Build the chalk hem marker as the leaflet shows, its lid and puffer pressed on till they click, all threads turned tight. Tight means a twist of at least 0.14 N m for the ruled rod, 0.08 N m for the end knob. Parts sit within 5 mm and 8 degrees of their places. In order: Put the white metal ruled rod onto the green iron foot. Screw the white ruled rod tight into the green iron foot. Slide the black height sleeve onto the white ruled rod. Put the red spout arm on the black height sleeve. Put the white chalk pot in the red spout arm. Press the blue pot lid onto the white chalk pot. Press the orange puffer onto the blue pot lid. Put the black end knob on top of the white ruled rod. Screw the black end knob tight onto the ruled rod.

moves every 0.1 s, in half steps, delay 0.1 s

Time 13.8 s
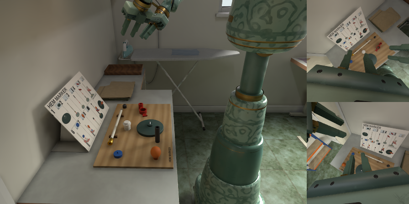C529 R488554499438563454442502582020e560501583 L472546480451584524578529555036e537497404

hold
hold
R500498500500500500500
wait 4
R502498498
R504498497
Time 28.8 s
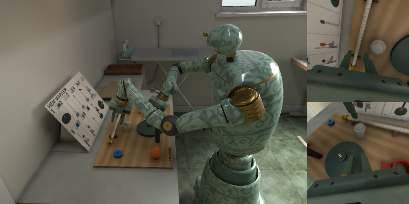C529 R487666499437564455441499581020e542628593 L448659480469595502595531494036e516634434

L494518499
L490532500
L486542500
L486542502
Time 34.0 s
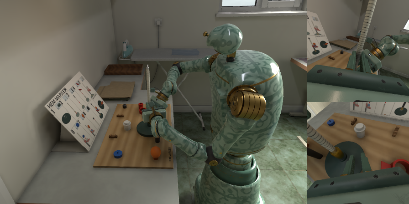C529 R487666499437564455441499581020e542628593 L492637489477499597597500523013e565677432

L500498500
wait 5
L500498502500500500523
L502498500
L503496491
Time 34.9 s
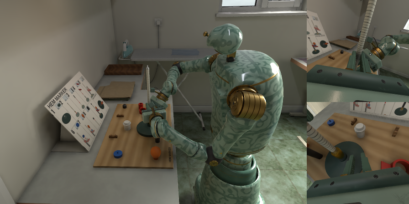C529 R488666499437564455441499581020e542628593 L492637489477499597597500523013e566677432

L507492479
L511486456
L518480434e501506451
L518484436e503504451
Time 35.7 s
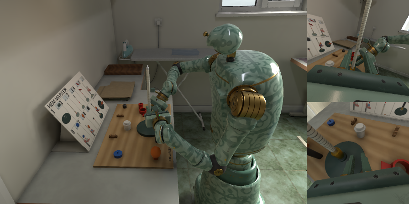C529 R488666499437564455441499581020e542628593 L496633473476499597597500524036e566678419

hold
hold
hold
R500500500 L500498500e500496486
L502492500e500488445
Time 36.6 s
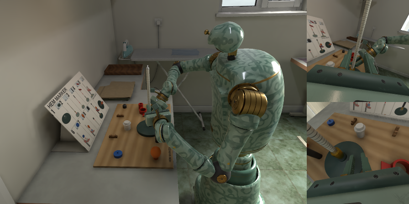C529 R487667499437564455441499581020e543626592 L496629472477499597597500523036e565673403

Re515478492 L502462500e496432434
Re515476492 L502460500e495428442
Re517476489 L500458498e496426448
Re517474489 L500456498e495424454
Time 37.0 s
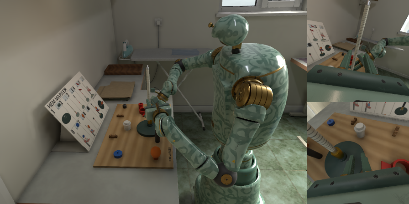C529 R487667499437564455441499581020e546621591 L496621472477499597597500523036e564659388

R502500500e515474490 L502460500e496428462
Re515476490 L500462500e495430466
Re513478490 L500464500e495436470
Re511480492 L500470500e496442472
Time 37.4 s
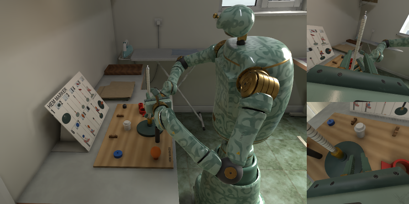C529 R487667499437564455441499581020e549616588 L496613472477499597597500523036e563643380

R502498500e509484493 L500476500e494450477
R500496500e505488495 L500482500e495460479
Re504492497 L500488500e493468481
Le496478484
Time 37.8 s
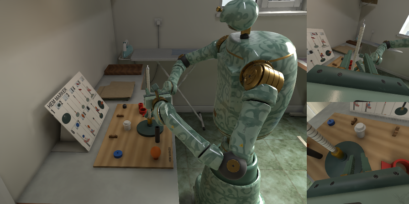C529 R488666499437564455441499581020e551613587 L496608472477499597597500523036e562633375

hold
hold
L500496500
L496486503494500503500
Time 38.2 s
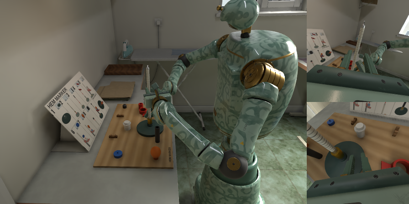C529 R487667499437564455441499581020e551612586 L496607472477499597597500523036e561630373

L495476505485502506500
L493460509466510517500
L491448509451518526500
L491444509438524534500
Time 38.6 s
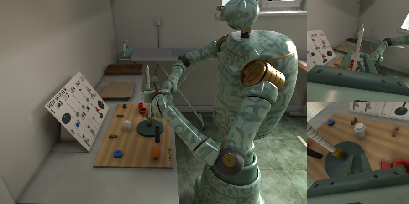C529 R487666499437564455441499581020e551612586 L495603473479509597598509520036e554623371

L497450509433530537503
L499452506429534539500
L499452506429534539500
L498452510429536539500
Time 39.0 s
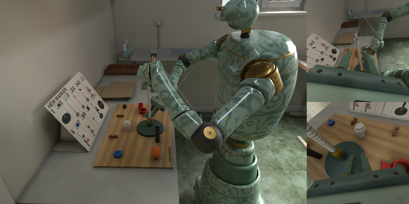C529 R487666499437564455441499581020e551612586 L493592475491550586593536489039e535599374

L498454512431538535500
L498454516430540529500e454372598
L499454520429540523500
L500456528431540515500
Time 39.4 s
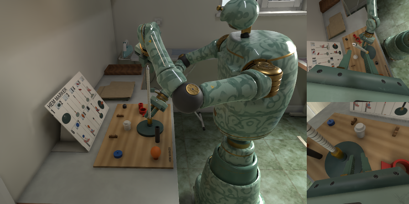C529 R487667499437564455441499581020e551612586 L492583477494585553573540444039e523572391

L503462534436538506500
L503484534447532500500
L503506530461524498500
L501520518477514497500
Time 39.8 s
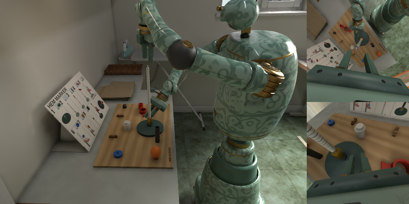C529 R487666499437564455441499581020e551612586 L492576484497599511552511415039e522549416

L501520506490508498500e504492524
L502514498496504499500
R502498500
hold
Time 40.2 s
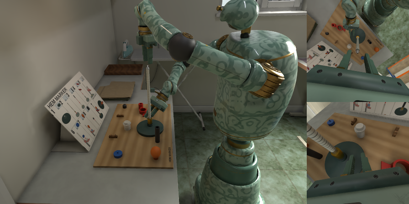C529 R487666499437564455441499581020e551612586 L492580486500600499545500411039e524546424

L500500500
hold
hold
L500508500
L500520500
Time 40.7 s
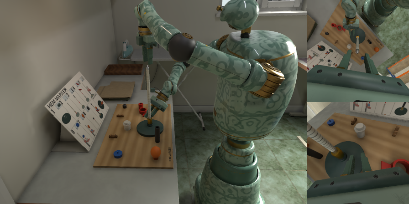C529 R488666499437564455441499581020e551612587 L492580486500600500545500411039e523547424

L500536500
L500546500
L500548500
L500542500
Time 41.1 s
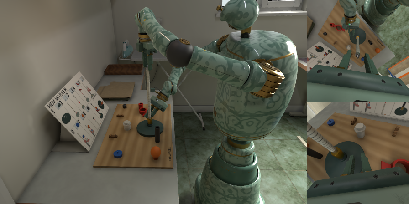C529 R488666499437564455441499581020e551612587 L492588486500600500545500411039e522551422

L500530500
L500520500
hold
L502504500
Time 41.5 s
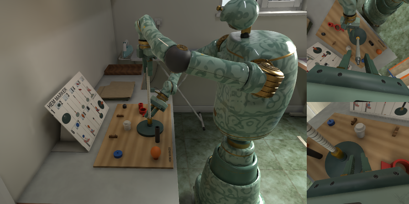C529 R487666499437564455441499581020e551612587 L492594486500600500545500411039e520556421

hold
L502500500498500500461
hold
hold
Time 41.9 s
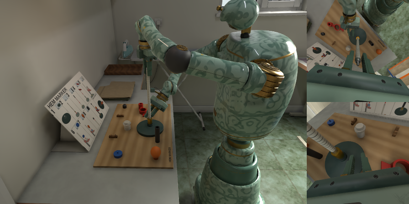C529 R487666499437564455441499581020e551612587 L492595486500600499545499411013e520556421

hold
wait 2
R500504500
R500510500
R502516500
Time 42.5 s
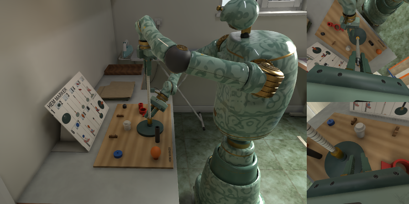C529 R487667499437564455441499581020e551612586 L492595486500600499545499411013e520556421

R502516500
R502516500
R502518502
hold
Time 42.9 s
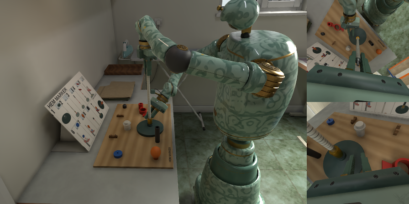C529 R487669499437563454441499581020e552614586 L492595486500600499545499411013e520556421

hold
L500498502500550500500e495526505
R500516500 L500498500500598500500
R500514500 L500498500502620500500
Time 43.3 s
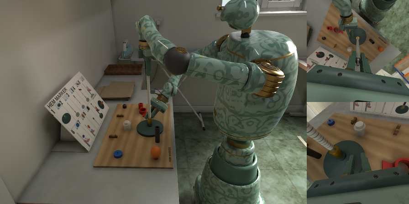C529 R487669499437562454441500581020e553614586 L492595486499600499523499403013e520558422

R500512500 L500498502502622500500e497518505
R502510500 L500498502502624500500e498510502
L502498502502622500500e500506498
L502498502502622500500e500498500
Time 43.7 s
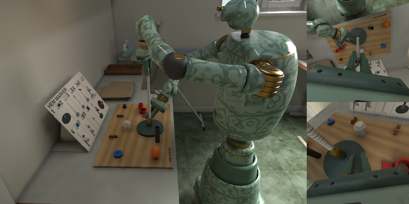C529 R487669499437563454441500581019e552614586 L492595486499600498439498421013e519563423

L502498502502620500500e500498500
L502498502502620500500e500502498
L502498502502622500500e500500498
R500512500 L502498502502624500500e500500498
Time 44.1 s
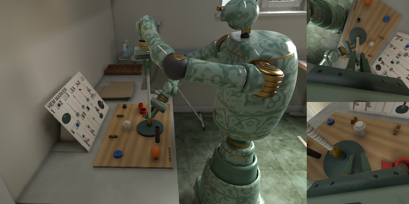C529 R487669499437563454441500581020e552614586 L492595486499600498400499496013e519563423

L502498502502622498500e500498502
L502498502502622498500e500498500
L504498501502622498500e500502500
L504496501502624498500e500502500
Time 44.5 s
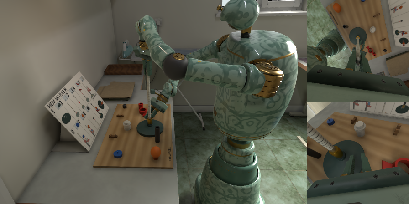C529 R487669499437563454441500581020e552614586 L492595486499600499434500575013e519563423

L504496501502622498500e500498500
L504496501502622498500e500494502
R502510502 L504496501502622498500e500494502
L504496501502622500500e500498500
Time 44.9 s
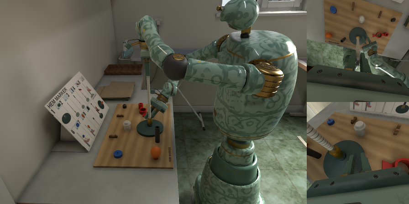C529 R487669499437563454441500581020e552614586 L492595486499600499516501599013e519563423

L504496501502622500500e500502498
L504496501502624500500e500502498
L504496501502622500500e500496500
L504496499502622500500e500502498
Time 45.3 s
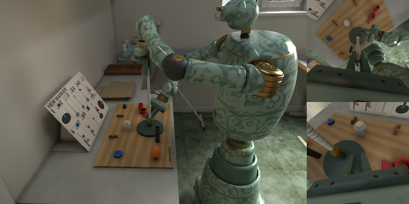C529 R487669499437563454441500581020e552614586 L492595486499600499587502549013e518564423

R502512500 L504496499502620498500
L504496499502622498500
L504496499502616500500
L504496499502572500500
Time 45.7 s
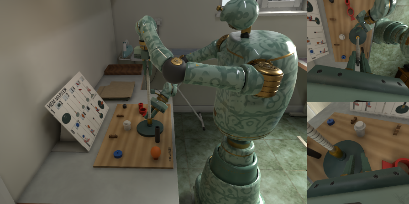C529 R487669499437563454441500581020e552614586 L492595486499600499593501464013e518567424

R502510502 L502496500502528498500
hold
hold
L504498499500452498513
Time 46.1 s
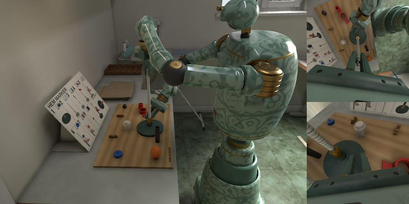C529 R487669499437563454441500581020e552614586 L492595486499600499583500445013e518570425

R502512500 L504498499500406498500
L500498500500386500500
L498500500500382500500
L498500500500382500500
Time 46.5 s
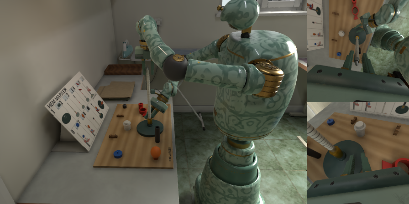C529 R487669499437563454441500581020e552614586 L492595486499600499600501506026e518564423

L500500498502384500500
L500500498500384500500
L500500498500384498500
L500500500500384498500
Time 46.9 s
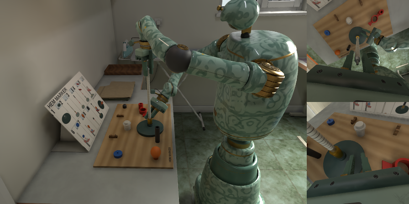C529 R487669499437563454441499581020e552614586 L492595486499600499561501579026e520555421

L498500500500382500500
L498500500500384500500
L500500500500386500500
L500500500498384500500
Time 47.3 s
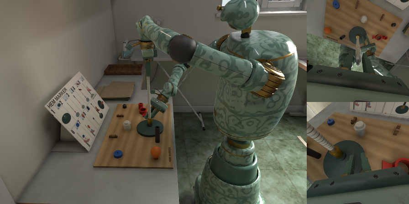C529 R487669499437563454441500581020e552614586 L492595486499600499481501598026e523547421

L500498500498382498500
L498498500500384498500
L498500498500382500500e509484503
L500500498500384500500e500498500
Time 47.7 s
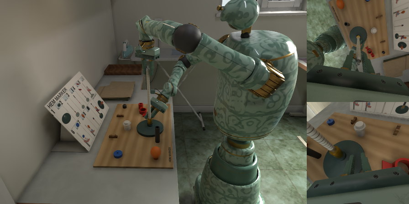C529 R487669499437563454441500581020e552614586 L492595486499600499413500550026e527539422

L500500498500386500500e497504496
L498500500500384498500e498502502
L498500500500384498500e501498504
L500500500498382500500e503496504
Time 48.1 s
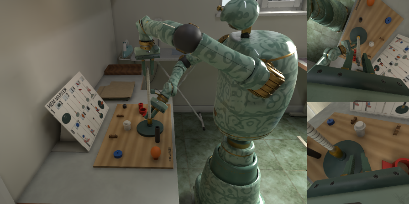C529 R487669499437563454441500581020e552614586 L492595486500600499405499468026e527539422

L500500500498384500500e498502502
L500500500500382498500e498504498
L500500498500390498474e499502496
L500500498500432500500
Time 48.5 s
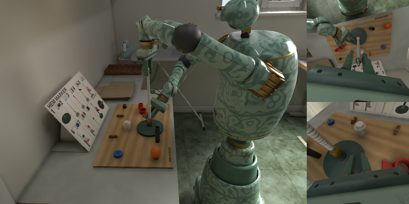C529 R487669499437563454441500581020e552614586 L492595486500600499461499408024e527539423

L500500502500474500500
hold
L500500502500508500500
L500500502500548500500
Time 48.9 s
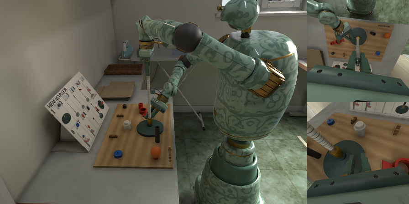C529 R487669499437563454441500581020e552614586 L492595486499600499481499402013e527539423

L500500502502592500500
L500500502502612500500
L500500502502618500500
L500500502502620500500
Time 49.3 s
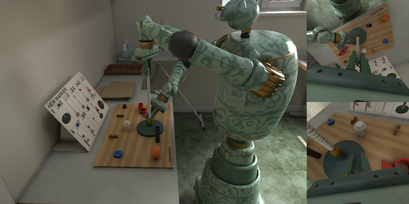C529 R487669499437563454441500581020e552614586 L492595485499600498427498432013e524544422

L500500502502620500500
L503500504504620499500
L503500504504620497500
L503500504502620498500
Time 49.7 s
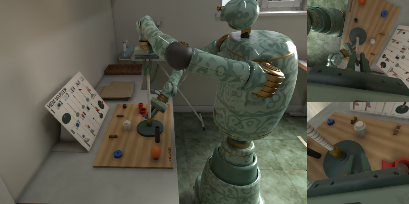C529 R487669499437563454441500581020e552614586 L492595486499600498401499511013e521553421

L503500504502620498500
L505500503502620498500
L505500503502620498500
L505498503502618498500e498516502
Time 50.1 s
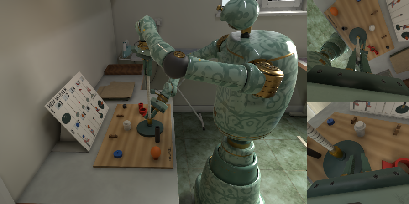C529 R487669499437563454441500581020e552614586 L492595486499600498442501582013e519561422

L504498501502620498500e500506498
L504498501502620498500e500498500
L504498501502620498500e500500500
R500510502 L506498501502618500500e500500498
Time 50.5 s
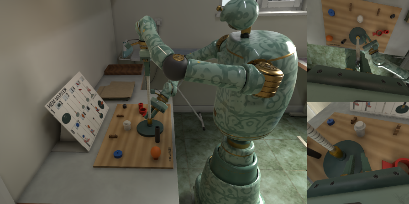C529 R487669499437563454441500581020e552614586 L492595486499600499524502597013e518564423

L506498501502620500500e500500498
L504498501502622498500e502494498
L504498501502620498500e500502500
L504498499502620500500e498508500
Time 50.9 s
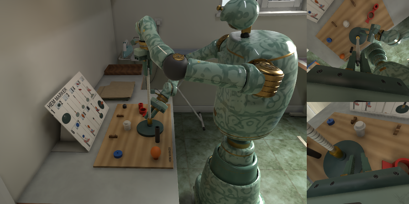C529 R487669499437563454441500581020e552613586 L492595486499600499589502546013e519563423

R502512500 L504498499502618500500
L504498499502618500500
L504498499502612500500
L502498500502574500500
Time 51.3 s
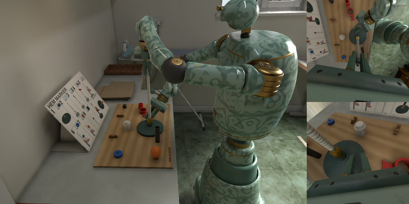C529 R487669499437563454441500581020e552614586 L492595486499600499593501464013e518567424

hold
L502498500
hold
L502498500502494498513
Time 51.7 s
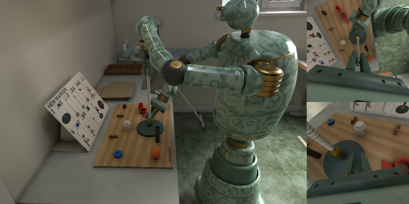C529 R487669499437563454441500581020e552614586 L492595486499600499584500445013e518570425

L502498500502454498500
L502498498500410500500
L500500498500388500500
L498500498500382500500
